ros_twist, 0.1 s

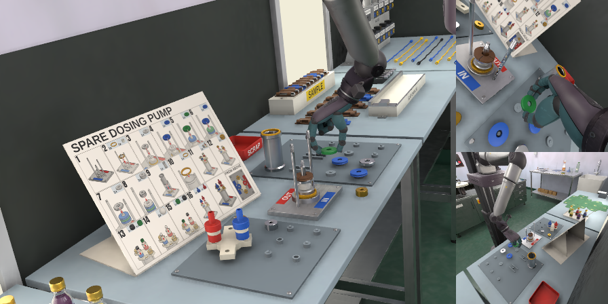R 481 -156 882, 1 -3 -100, 97 26 0, 36, tips 15 21 124, 24 72 125, 6 72 125, -10 43 56, -22 42 51. Base. Camera -12 1119 1369, 50 -80 -32, -86 -49 -13

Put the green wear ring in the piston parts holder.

twist: {linear: {x: 0.000, y: 0.001, z: -0.110}, angular: {x: 0.00, y: 0.00, z: 0.00}}
gripper: {position: 0.021}
thumb: {thumb_x: 0.000, thumb_y: 0.000, thumb_z: 0.000}
index: {index_x: 0.000, index_y: 0.000, index_z: 0.000}
middle: {middle_x: 0.000, middle_y: 0.000, middle_z: 0.000}
ring: {ring_x: 0.000, ring_y: 0.000, ring_z: 0.000}
little: {little_x: 0.000, little_y: 0.000, little_z: 0.000}
cmd_vel: {linear: {x: 0.000, y: 0.000}, angular: {z: 0.00}}
